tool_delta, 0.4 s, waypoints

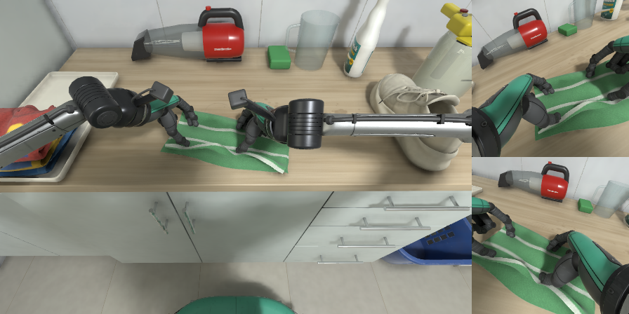R 13 397 362, -44 89 10, 11 -5 99, 56, tips 15 10 124, 24 78 125, 7 84 125, -10 40 66, -21 39 60. L -114 396 377, 38 92 -1, -12 4 -99, 49, tips 15 -17 125, 24 -77 126, 6 -83 125, -10 -40 66, -21 -39 60. Base. Head 0 46. Camera 1293, 0 80 60, 100 0 0

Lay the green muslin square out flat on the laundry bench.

R500495501501500501518t500489500i500509500m499509501l500500501 L499505501499500500515t500508500i500493500m499493500r500500500l500500500
